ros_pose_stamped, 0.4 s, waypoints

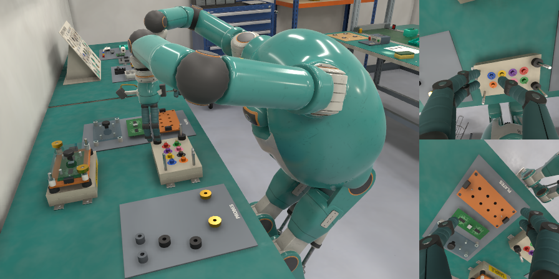R 389 -293 940, 0 0 -100, -71 71 0, 110, tips 0 -64 146, 12 63 147, -12 63 147. L 462 42 939, 1 3 -100, -23 -97 -3, 31, tips 0 24 146, 12 -24 147, -12 -24 147. Base. Camera 520 891 1347, -21 -86 -46, -96 26 -5
right_pose: {position: {x: 0.3895, y: -0.2925, z: 0.9402}, orientation: {x: 0.383, y: -0.924, z: 0.001, w: 0.001}}
right_gripper: {position: 0.1096}
right_thumb: {thumb_x: 0.0000, thumb_y: -0.0640, thumb_z: 0.1456}
right_index: {index_x: 0.0115, index_y: 0.0628, index_z: 0.1470}
right_middle: {middle_x: -0.0115, middle_y: 0.0628, middle_z: 0.1470}
left_pose: {position: {x: 0.4625, y: 0.0424, z: 0.9386}, orientation: {x: -0.993, y: 0.115, z: -0.002, w: 0.017}}
left_gripper: {position: 0.0308}
left_thumb: {thumb_x: 0.0000, thumb_y: 0.0242, thumb_z: 0.1456}
left_index: {index_x: 0.0115, index_y: -0.0236, index_z: 0.1468}
left_middle: {middle_x: -0.0115, middle_y: -0.0238, middle_z: 0.1467}
base: {forward: 0.0000, left: 0.0000, turn_left: 0.000}

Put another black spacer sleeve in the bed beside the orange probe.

right_pose: {position: {x: 0.3895, y: -0.2925, z: 0.9401}, orientation: {x: 0.383, y: -0.924, z: 0.001, w: 0.001}}
right_gripper: {position: 0.1097}
right_thumb: {thumb_x: 0.0000, thumb_y: -0.0639, thumb_z: 0.1458}
right_index: {index_x: 0.0115, index_y: 0.0630, index_z: 0.1470}
right_middle: {middle_x: -0.0115, middle_y: 0.0630, middle_z: 0.1470}
left_pose: {position: {x: 0.4782, y: 0.1873, z: 0.9383}, orientation: {x: -0.998, y: 0.055, z: -0.002, w: 0.017}}
left_gripper: {position: 0.0312}
left_thumb: {thumb_x: 0.0000, thumb_y: 0.0242, thumb_z: 0.1459}
left_index: {index_x: 0.0115, index_y: -0.0236, index_z: 0.1469}
left_middle: {middle_x: -0.0115, middle_y: -0.0237, middle_z: 0.1469}
